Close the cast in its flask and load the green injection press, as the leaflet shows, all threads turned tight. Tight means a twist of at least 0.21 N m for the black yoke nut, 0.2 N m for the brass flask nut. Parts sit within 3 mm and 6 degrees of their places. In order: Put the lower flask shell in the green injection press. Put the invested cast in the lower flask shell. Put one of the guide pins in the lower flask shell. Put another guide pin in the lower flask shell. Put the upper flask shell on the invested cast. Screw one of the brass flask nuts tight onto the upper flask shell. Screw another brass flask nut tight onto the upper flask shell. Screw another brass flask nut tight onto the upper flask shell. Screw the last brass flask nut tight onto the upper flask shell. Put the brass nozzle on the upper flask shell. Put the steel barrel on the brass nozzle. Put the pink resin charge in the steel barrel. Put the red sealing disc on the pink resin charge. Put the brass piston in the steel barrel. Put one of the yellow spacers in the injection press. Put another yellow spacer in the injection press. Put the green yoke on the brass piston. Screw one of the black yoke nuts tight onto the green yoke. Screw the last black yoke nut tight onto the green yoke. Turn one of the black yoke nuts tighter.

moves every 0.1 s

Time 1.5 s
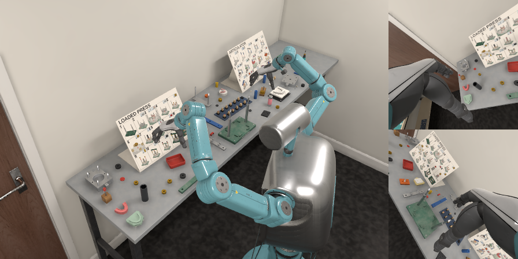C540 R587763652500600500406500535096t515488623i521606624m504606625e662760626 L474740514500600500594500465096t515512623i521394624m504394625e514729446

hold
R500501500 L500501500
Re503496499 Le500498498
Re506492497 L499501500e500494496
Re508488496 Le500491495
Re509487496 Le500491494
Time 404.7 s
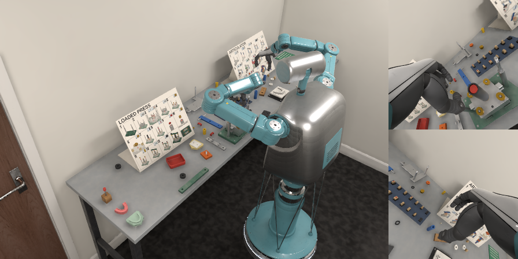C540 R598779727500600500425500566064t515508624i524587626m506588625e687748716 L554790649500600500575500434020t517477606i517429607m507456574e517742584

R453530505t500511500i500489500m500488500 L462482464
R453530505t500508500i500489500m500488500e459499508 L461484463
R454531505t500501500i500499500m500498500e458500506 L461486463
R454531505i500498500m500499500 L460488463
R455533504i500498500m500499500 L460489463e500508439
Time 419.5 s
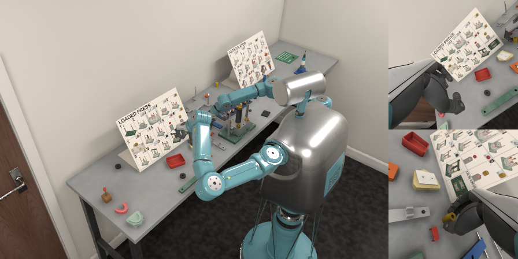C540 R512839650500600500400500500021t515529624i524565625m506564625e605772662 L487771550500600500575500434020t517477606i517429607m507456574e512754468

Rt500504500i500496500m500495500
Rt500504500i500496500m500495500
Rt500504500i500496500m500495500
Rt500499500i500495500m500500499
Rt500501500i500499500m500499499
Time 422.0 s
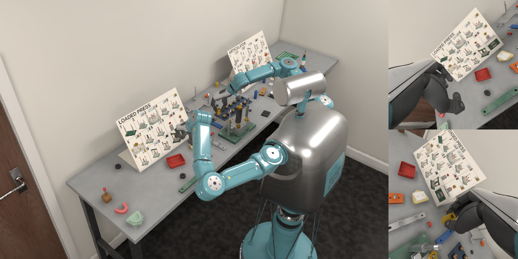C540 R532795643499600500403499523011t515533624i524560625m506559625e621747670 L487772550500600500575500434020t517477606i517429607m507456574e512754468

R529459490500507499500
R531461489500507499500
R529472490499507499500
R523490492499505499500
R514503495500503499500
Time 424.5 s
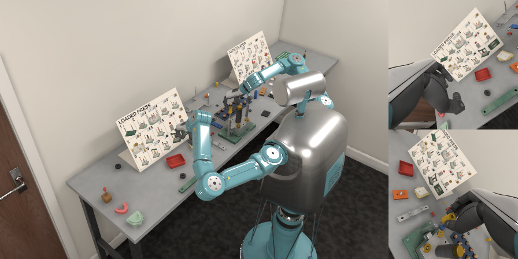C540 R546791639498600502406498535011t515533624i524560625m506558625e630742673 L487771550500600500575500434020t517477606i517429607m507456574e512754469

R500505500e501498500
R500505500
R500506500
R500506500
R500506499
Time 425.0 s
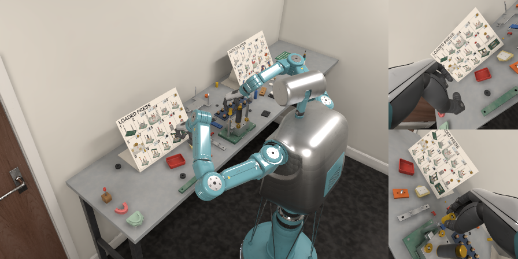C540 R546794639498600502406498535011t515533624i524560625m506558625e630743673 L487772550500600500575500434020t517477606i517429607m507456574e512754468

R500506499
R500506500
R500505500
R500505500
R500506500
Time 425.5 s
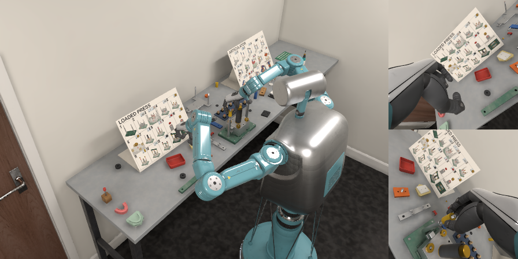C540 R546797639498600502406498535011t515533624i524560625m506558625e629744673 L487771550500600500575500434020t517477606i517429607m507456574e512754468

R500506500
R500506500
R500505500
R500505500
R500506500
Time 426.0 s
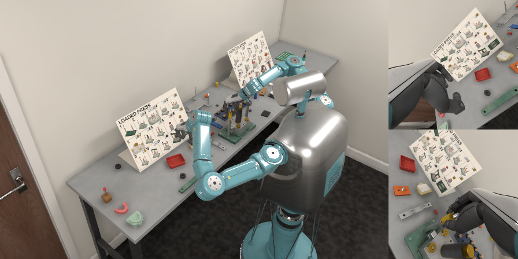C540 R546800639498600502406498535011t515533624i524560625m506558625e629746673 L487771550500600500575500434020t517477606i517429607m507456574e512754468

R500506500
R500504500
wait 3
Rt501506498i499497499m500496498
Rt499500500i500499500m500499500
Rt500499500i500501500m500501500
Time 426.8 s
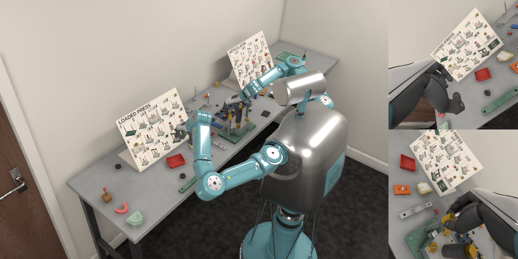C540 R546801639498600502406498535012t515532624i524560625m506559625e629747673 L487771550500600500575500434020t517477606i517429607m507456574e512754468

Rt500499500i500502500m500502500
Rt500498500i500503500m500502500
Rt500498500i500503500m500503500
Rt500494500i500506500m500509500
Rt500496500m500507500
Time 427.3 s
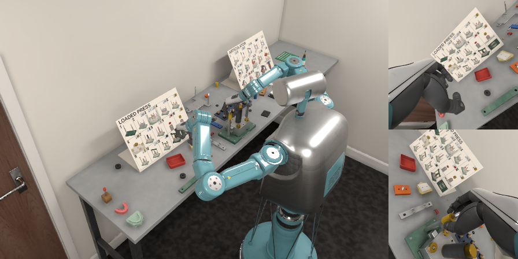C540 R546801639498600502406498535021t515528624i524565625m506564625e629747673 L487771550500600500575500434020t517477606i517429607m507456574e512754468

hold
hold
R500495500
R500487499t500499500
R500473500t500497500i500502500m500502500
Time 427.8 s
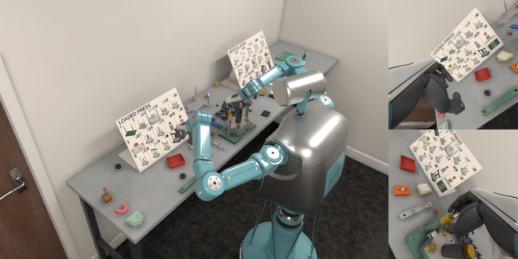C540 R546799639498600502406498535027t515526624i524568625m506568626e629746673 L487772550500600500575500434020t517477606i517429607m507456574e512754468

R500459501500502500500
R498461513500505500500e505481496
R496478532500510500500e508489499
R495498547500514500500t501503500i500499500m500498500e509501503
R494511552499516500500t501507499i500497500m500496499e506507504
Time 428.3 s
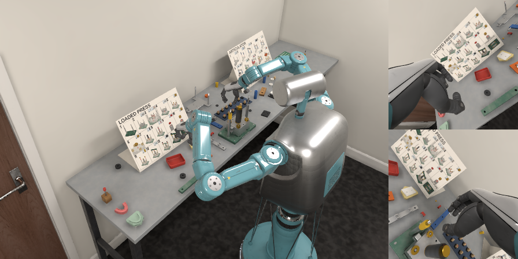C540 R545785650498600502412498547031t515524624i524570625m506570626e632740673 L487771550499600500575500434020t517477606i517429607m507456574e512754468

R494519552499516500500t500502500i500499500m500499500e502512504
R494522550500516500500t500499500i500499500
R494524549500516500500
R494523549500515500500
R495525549500515500500t500497500i500502500m500502500
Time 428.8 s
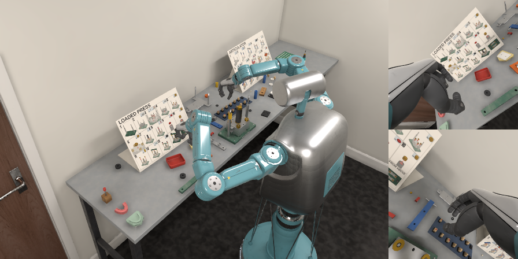C540 R541796677500600501429499570028t515525624i524568625m506568625e632747674 L487771550500600500575500434020t517477606i517429607m507456574e512754469

R495525549500515500500
R494523546500515500500e487509497
R495520542500513500500e486508496
R496514534501511500500
R497510524501508500500
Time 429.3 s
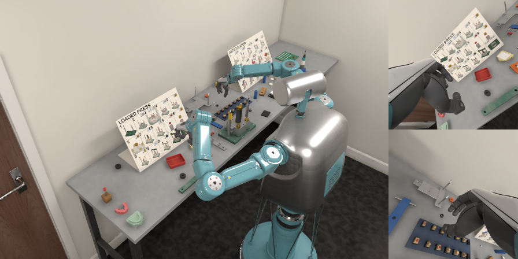C540 R539808700501600500448500585032t515523624i524570625m506570625e625753673 L487771550499600500575500434020t517477606i517429607m507456574e512754468

R498505513
R499502505500501501500
hold
hold
hold
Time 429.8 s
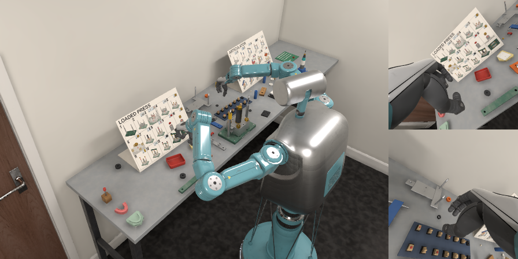C540 R538809703500600500451500587032t515523624i524570625m506570625e624754673 L487771550500600500575500434020t517477606i517429607m507456574e512754468

B502497500
B507491500
B515482500
R500502502 B523472500
B530464500
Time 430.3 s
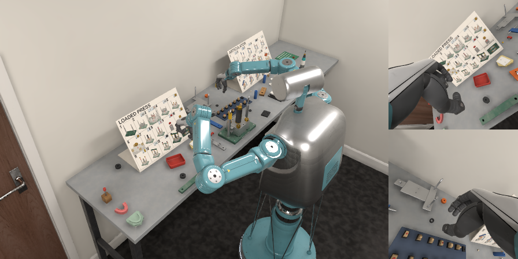C540 R539809715500600500451499587032t515523624i524570625m506570625e624754682 L487772562500600500575500434020t517477606i517429607m507456574e512754478

B535458500
B538454500
B540452500
B540452500
B538453500
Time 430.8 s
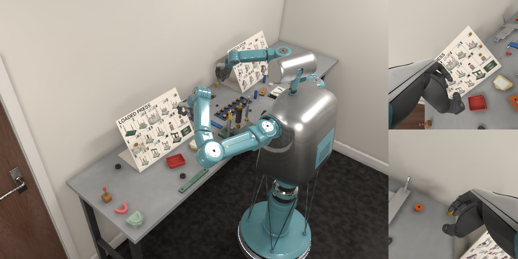C540 R539809749500600500451500587032t515523624i524570625m506570625e624754715 L487772596500600500575500434020t517477606i517429607m507456574e513754510

B535457500
B531462500
B526469500
B519478500
B511487500
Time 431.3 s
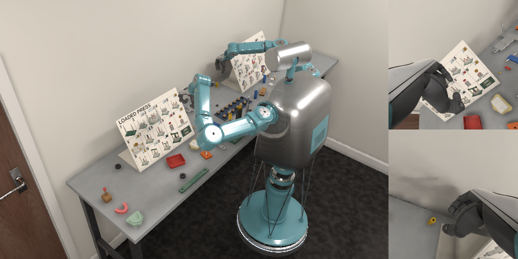C540 R540809772500600500451500587032t515523624i524570625m506570625e625754740 L488772619500600499575500434020t517477606i517429607m507456574e513754535

hold
hold
hold
hold
hold
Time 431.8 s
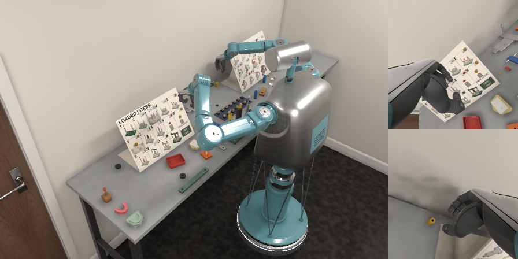C540 R540809771500600500451500587032t515523624i524570625m506570625e625754741 L488771619500600500575500434020t517477606i517429607m507456574e513754537

hold
hold
R497511501
R494523504
R492533505
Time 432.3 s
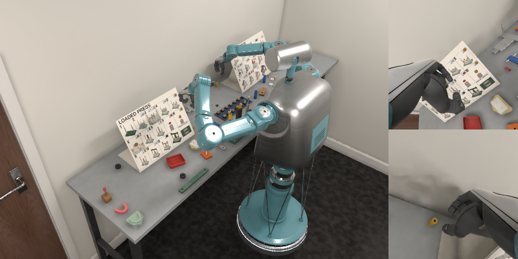C540 R538815772500600500451500587032t515523624i524570625m506570625e623757741 L488772619500600500575500434020t517477606i517429607m507456574e513754537

R491535505
R492530504500499500500
R495520503
R498510502
hold
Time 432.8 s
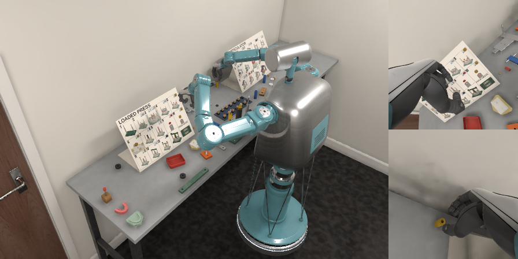C540 R535826774500600500450500587032t515523624i524570625m506570625e619764738 L488771619500600500575500434020t517477606i517429607m507456574e513754537

hold
hold
R500511500
R500522500
R499526500e494510496
R499522500
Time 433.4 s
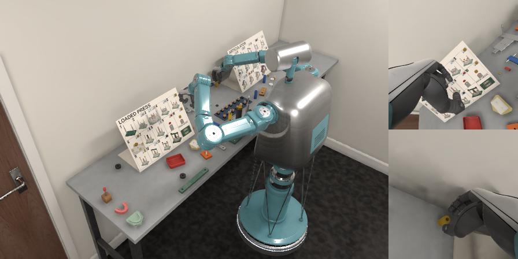C540 R535834774500600500450500587032t515523624i524570625m506570625e617767737 L488771619500600500575500434020t517477606i517429607m507456574e513754537

R500515500
R501510500
R500505500
hold
hold
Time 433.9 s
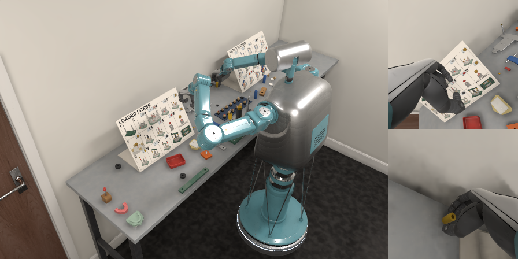C540 R535838774500600500450500587032t515523624i524570625m506570625e616770737 L488772619500600500575500434020t517477606i517429607m507456574e513753537

Rt500502500i500497500m500497500
Rt500505500i500495500m500495500
Rm500495500
Rt500504500i500495500m500495500
Rt500503500i500495500m500495500
Rt500503500i500495500m500495500
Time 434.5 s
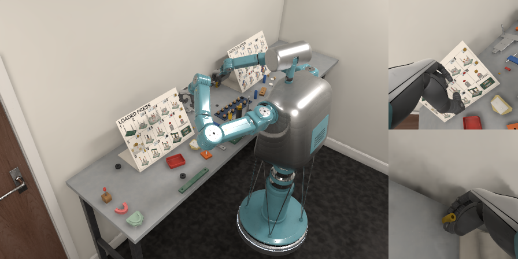C540 R535838774500600500450500587020t515528624i524563625m506563626e616770737 L488771619500600500575500434020t517477606i517429607m507456574e513753537

Rt500503500i500495500m500494500
Rt500504500i500495500m500494500
Rt500499500i500495500m500499499
hold
Rt500506498i499498499m500496498
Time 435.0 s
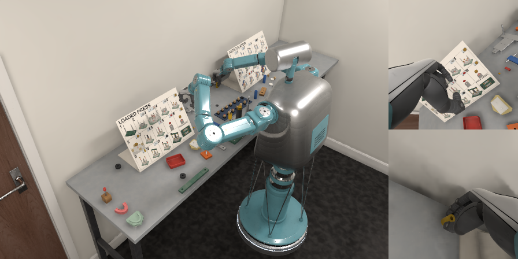C540 R535838774500600500450500587015t515528624i524557626m506559625e616770737 L488771619500600500575500434020t517477606i517429607m507456574e513753537

Rt501512497i499497498m500494498
Rt501510498i499499499m500495499
Ri499498499
Rt501509498i499497499m499494498
hold
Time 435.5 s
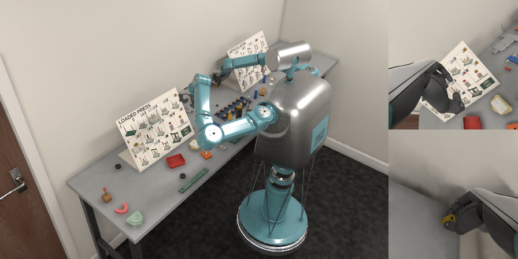C540 R535838774500600500450500587012t515531624i523557625m506558626e616770737 L488771619500600500575500434020t517477606i517429607m507456574e513753537

Ri500496499
Rt500510498
R500496500
R500489499t500511497
R500478496m500494497
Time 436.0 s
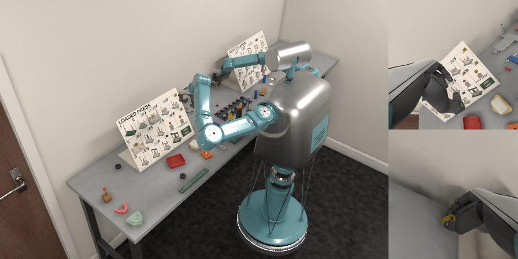C540 R535836774500600500450500587012t515531624i524557625m506558626e617769737 L488772619500600500575500434020t517477606i517429607m507456574e513754537

R502467490500501499500m500493497
R503459483i499496498
R504457475500500500500t501511497i499495498e512473506
R506460469t501513496m500492496e511473505
R507462465
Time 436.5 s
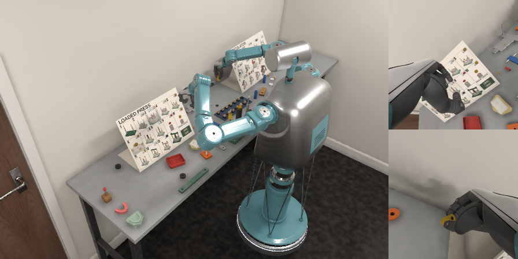C540 R537817764500600501451499587011t515531624i524557625m506558626e622757740 L488772619500600500575500434020t517477606i517429607m507456574e513754537

R507464464
R506466462
R507468460
R507468459
R507469458e497478494
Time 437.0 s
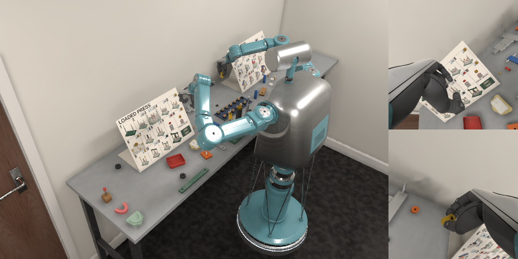C540 R541799744500600501451499587011t516531624i524557625m507558625e625747740 L488771619500600500575500434020t517477606i517429607m507456574e513754537

R507470457
R507472457
R507473456
R507475456
R508477455e488480486
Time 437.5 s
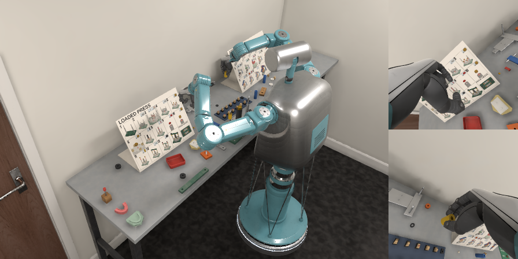C540 R545784721500600501451499587011t516531624i524557625m507558625e621737735 L488771619500600500575500434020t517477606i517429607m507456574e513754537

R507482459
R505489467
R504497479
R502499491
R500500498
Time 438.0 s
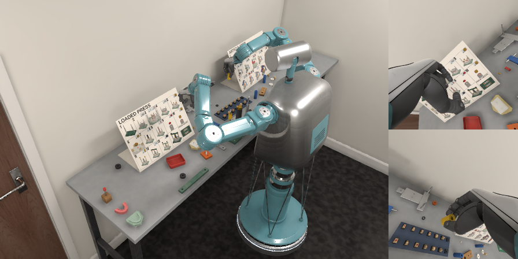C540 R548779706500600501451500587011t516531624i524557625m507558625e617732731 L488772619500600500575500434020t517477606i517429607m507456574e513754537

hold
hold
hold
hold
B496501500
B486503500
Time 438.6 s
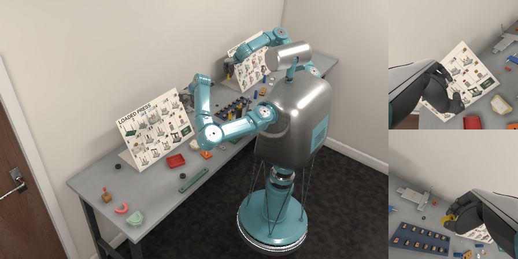C540 R548779706500600500451500587011t516531624i524557625m507558625e617732730 L488772619500600499575500434020t517477606i517429607m507456574e514754536

B472505500
B458507500
B448508500
B443509500
B444509500
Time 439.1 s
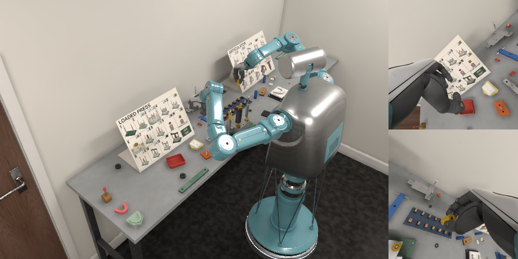C540 R563779688500600500451500587011t516531624i524557625m507558625e632732712 L503771601500600500575500434020t517477606i517429607m507456574e529754518

B449509500
B457507500
B469505500
Ri499496499m499491496 B484503500
hold
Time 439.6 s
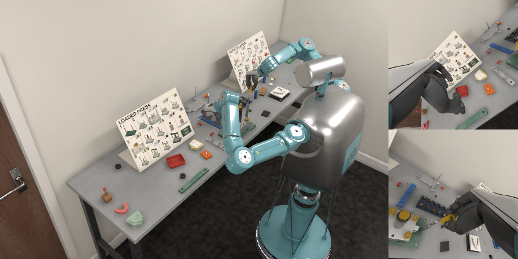C540 R577778671500600501451500587011t516531624i524557625m507558625e646732696 L517771584499600500575501434020t517477606i517429607m507456574e542754502

hold
hold
hold
hold
hold
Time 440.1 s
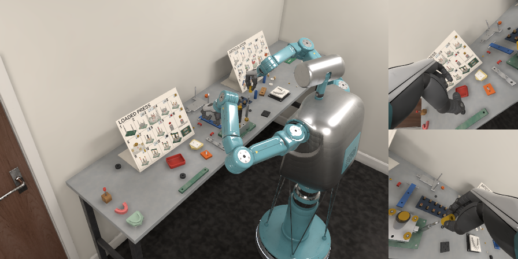C540 R576779672500600500451500587011t516531624i524557625m506558625e645732696 L517771585499600500575500434020t517477606i517429607m507456574e542754503

hold
R498506501
R496511502
R496513502
R498510501
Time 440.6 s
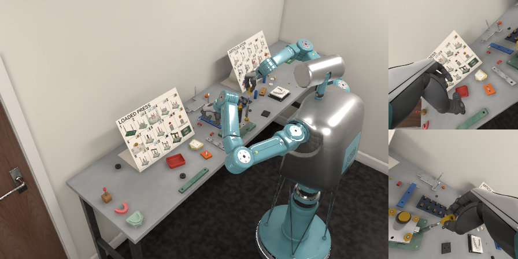C540 R575782673500600500451500587011t516531624i524557625m506558625e644734697 L516772585500600500575500434020t517477606i517429607m507456574e542754502

R500506500
hold
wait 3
R500500500
R500501500502499500500
R499503500503499500500
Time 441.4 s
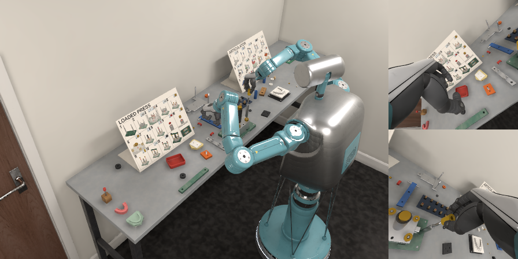C540 R575784673500600501450499587011t516531624i524557625m506558625e644734697 L516771585500600500575500434020t517477606i517429607m507456574e542754502

R499504500503500500500
R500505500
R500506500
R500506500
R500506500
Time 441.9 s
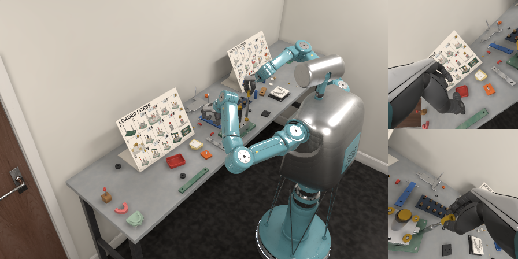C540 R574787673500600504450497587011t516531624i524557625m506558625e643735696 L516771585500600500575500434020t517477606i517429607m507456574e542754502

R500506500
R500506500
R500506500t500512497m499490495
R500505500
R500505500
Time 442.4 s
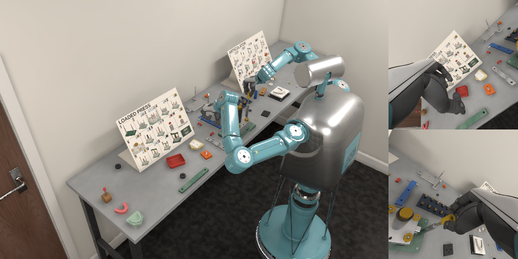C540 R575790673500600504450497587011t515531624i524557625m506557625e642737697 L516771585500600500575500434020t517477606i517429607m507456574e542754502

R500506500
R500506500
R500505500
R500505500
R500506500
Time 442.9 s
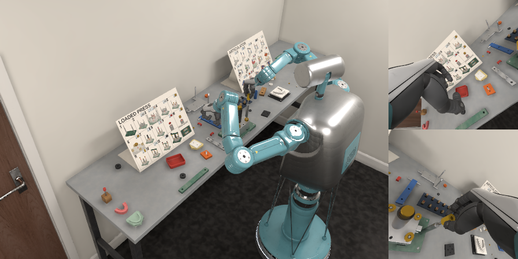C540 R575792673500600504450497587011t515531624i524557625m506556625e642739697 L516771585500600500575500434020t517477606i517429607m507456574e542754502

R500506500
R500506500
R500505500
R500505500
R500506500
